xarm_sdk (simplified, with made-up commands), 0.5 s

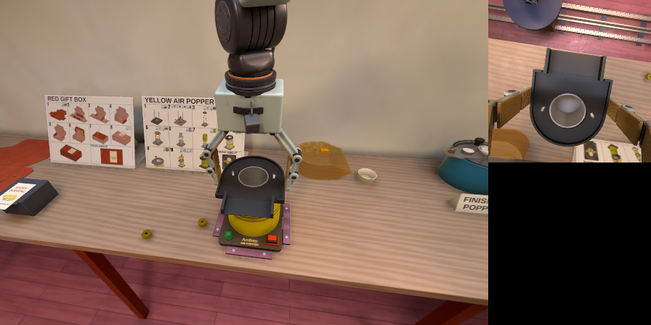R 595 399 170, 0 0 -100, 0 100 0, 158. Base. Camera 202 349 545, 77 13 -62, 14 -99 -3
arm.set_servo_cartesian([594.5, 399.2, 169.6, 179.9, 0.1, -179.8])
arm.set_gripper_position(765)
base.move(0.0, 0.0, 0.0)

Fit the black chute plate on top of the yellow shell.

arm.set_servo_cartesian([594.5, 399.2, 168.6, 180.0, 0.2, -179.8])
arm.set_gripper_position(838)
